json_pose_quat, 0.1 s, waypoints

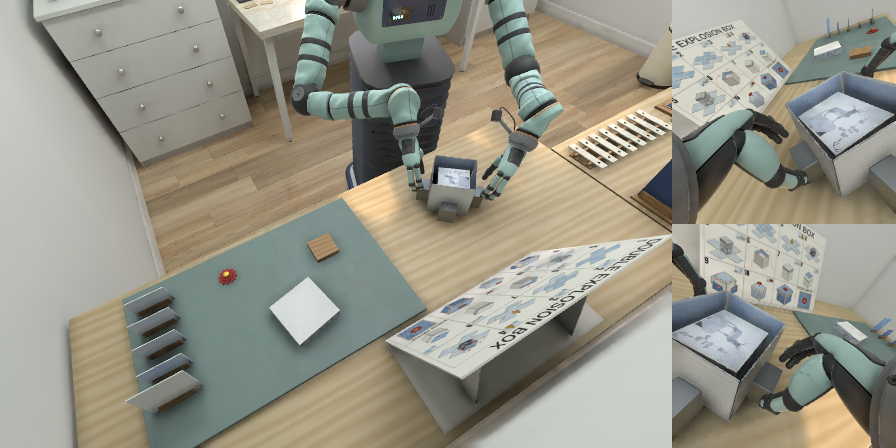R 550 -86 60, 18 33 -93, 92 -40 4, 51, tips 12 8 104, 18 71 105, 3 71 105. L 613 62 69, -12 -36 -93, -92 40 -4, 52, tips 12 -7 104, 18 -72 105, 4 -72 105. Base. Camera 1158 -360 740, -60 4 -80, 15 99 -7
{"right": {"position": [0.550, -0.086, 0.060], "rotation": [0.089, -0.819, -0.541, -0.168], "gripper": 0.051, "thumb": [0.012, 0.008, 0.104], "index": [0.018, 0.071, 0.105], "middle": [0.003, 0.071, 0.105]}, "left": {"position": [0.613, 0.062, 0.069], "rotation": [0.149, 0.537, -0.822, 0.119], "gripper": 0.052, "thumb": [0.012, -0.007, 0.104], "index": [0.018, -0.072, 0.105], "middle": [0.004, -0.072, 0.105]}, "base": [0.000, 0.000, 0.000]}

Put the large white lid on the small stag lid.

{"right": {"position": [0.549, -0.092, 0.079], "rotation": [0.091, -0.819, -0.540, -0.171], "thumb": [0.012, 0.009, 0.104], "index": [0.018, 0.070, 0.105], "middle": [0.003, 0.070, 0.105]}, "left": {"position": [0.615, 0.066, 0.093], "rotation": [0.153, 0.536, -0.821, 0.121], "gripper": 0.051, "thumb": [0.012, -0.009, 0.104], "index": [0.018, -0.070, 0.105], "middle": [0.004, -0.071, 0.105]}, "base": [0.000, 0.001, -0.001]}
